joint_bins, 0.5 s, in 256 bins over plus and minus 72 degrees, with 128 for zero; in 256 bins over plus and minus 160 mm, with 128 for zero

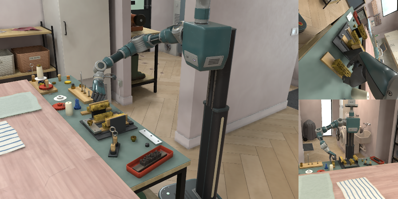R joints 50 61 -71 82 115 -47 -106, 551 -258 44, 40 4 -91, -10 100 0, 17, tips 15 24 124, 15 69 125, 7 44 74, -10 40 66, -21 39 59. Torso joints 811. Camera 838 1241 728, -35 -85 -40, -93 37 2

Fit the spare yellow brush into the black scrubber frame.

127 127 128 126 128 129 126 1 130 144 122 130 112 123 129 128 126 128 128 125 128 128 125 128
